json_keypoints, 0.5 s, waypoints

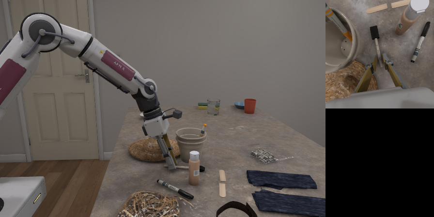R 604 180 22, 34 -8 -94, -23 -97 0, 22. Camera 537 -625 428, 4 97 -25, 100 -5 0
{"arm": {"points": [562.9, 189.9, 133.9, 608.7, 200.5, 21.5, 599.1, 159.7, 21.6]}}

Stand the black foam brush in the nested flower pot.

{"arm": {"points": [560.3, 187.3, 146.7, 605.8, 189.8, 35.2, 600.2, 170.6, 34.3]}}
